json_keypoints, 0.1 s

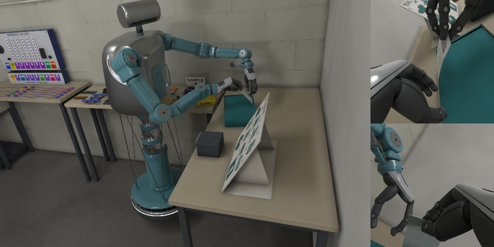R 568 57 184, 70 45 -56, 62 1 78, 0, tips 16 38 124, 22 49 125, 4 51 123. L 622 154 127, -2 -2 -100, -50 86 -1, 35, tips 15 -22 124, 21 -72 125, 4 -72 125. Base. Camera 739 -1466 811, -28 83 -47, 96 26 -12
{"right": {"points": [484.2, 3.3, 251.1, 561.6, 57.0, 176.1, 574.0, 57.3, 191.7], "thumb": [15.8, 38.2, 123.8], "index": [22.0, 48.7, 125.2], "middle": [4.5, 50.9, 123.4]}, "left": {"points": [624.8, 156.5, 246.6, 608.5, 177.8, 126.4, 636.2, 130.2, 126.8], "thumb": [15.2, -21.8, 124.0], "index": [20.8, -71.6, 125.0], "middle": [4.3, -72.1, 125.1]}, "base": [0.0, 0.0, 0.000]}

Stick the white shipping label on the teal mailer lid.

{"right": {"points": [483.2, 0.2, 231.1, 558.2, 56.6, 155.7, 570.6, 57.6, 171.4], "thumb": [16.8, 45.0, 121.7], "index": [20.5, 42.8, 122.7], "middle": [4.5, 48.9, 122.4]}, "left": {"points": [624.9, 156.2, 246.6, 608.5, 177.7, 126.4, 636.4, 129.8, 126.8], "thumb": [15.3, -21.5, 124.0], "index": [20.8, -71.9, 125.1], "middle": [4.2, -71.6, 124.7]}, "base": [0.2, -0.3, 0.000]}
